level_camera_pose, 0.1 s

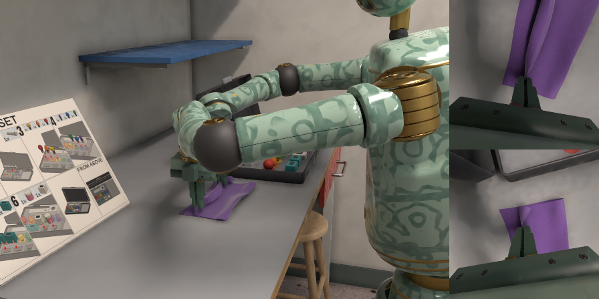R -11 441 1259, 8 97 22, 95 0 -32, 3. L -68 443 1096, 4 99 11, 95 0 -32, 3. Base. Camera 469, 0 27 96, 100 1 0
R497610565508597522595500468003 L483611524504599511595500468003 B500500500

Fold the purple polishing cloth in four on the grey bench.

R497612565507597522595500469005 L483612524503599511595500468006
